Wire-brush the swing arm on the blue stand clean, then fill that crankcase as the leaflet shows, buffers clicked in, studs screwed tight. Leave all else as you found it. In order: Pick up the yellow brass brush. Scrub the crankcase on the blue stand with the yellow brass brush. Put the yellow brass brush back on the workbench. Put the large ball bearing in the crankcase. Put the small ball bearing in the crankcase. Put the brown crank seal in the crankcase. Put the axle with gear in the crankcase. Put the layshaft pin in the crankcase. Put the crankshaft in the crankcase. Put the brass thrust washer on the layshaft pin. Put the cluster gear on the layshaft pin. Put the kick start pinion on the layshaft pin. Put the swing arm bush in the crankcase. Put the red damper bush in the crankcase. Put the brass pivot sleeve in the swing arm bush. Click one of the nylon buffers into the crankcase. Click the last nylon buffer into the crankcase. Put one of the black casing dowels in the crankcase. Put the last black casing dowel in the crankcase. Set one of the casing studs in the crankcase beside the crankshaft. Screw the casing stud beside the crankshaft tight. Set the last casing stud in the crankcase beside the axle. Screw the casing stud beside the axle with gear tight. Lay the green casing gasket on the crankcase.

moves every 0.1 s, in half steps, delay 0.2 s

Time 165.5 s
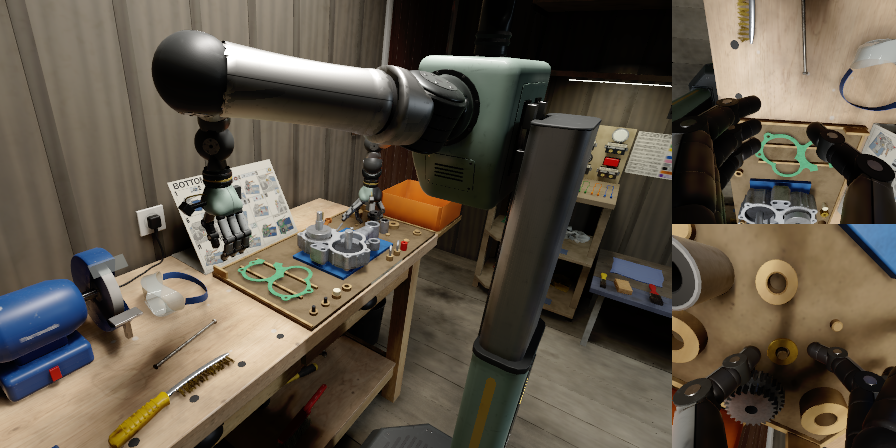C524 R533646608500600500400500495044t500468645i523603629m500530647r477599632e589526593 L436596444500600500420500560042t500531644i523470646m500471646r477471646e455503376

R502500500
hold
Rr500504496
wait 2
Rt500503500m500496500
Rt500505500m500495500
Rm500495500
Rt500505500m500495500
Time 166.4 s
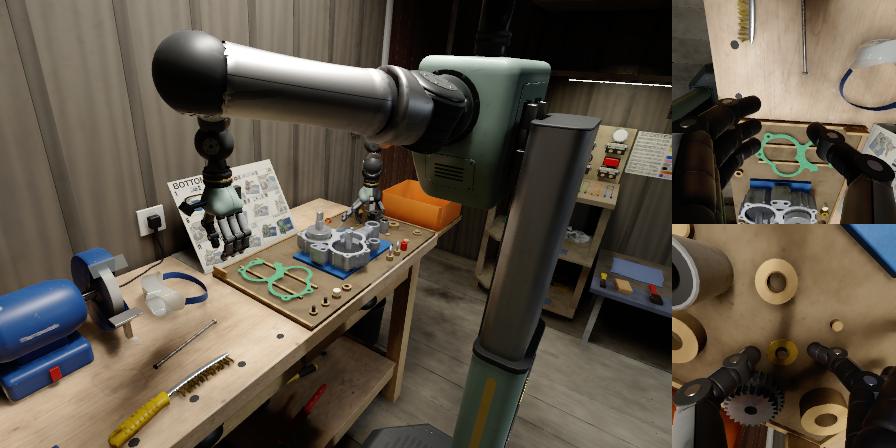C524 R533647608500600500400500495043t500469645i523603629m500529647r477598633e589526593 L436596444500600500420500560042t500531644i523470646m500471646r477471646e455503376

Rt500504500m500495500
Rt500504500m500495500
Rt500504500m500495500
Rt500504500m500495500
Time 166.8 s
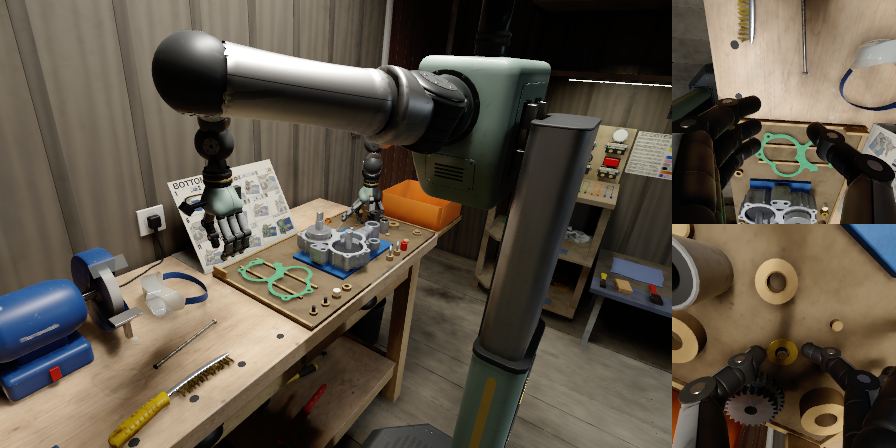C524 R533647608500600500400500495031t500474645i523603629m500523647r477598633e589526593 L436596444500600500420500560042t500531644i523470646m500471646r477471646e455503376

Rt500501500m500497499
Rt500504499i500496503m500493497r500502498
R502492498i500494505m500492497r500499501
R502480498t500506498i500494505m500491497r500497503
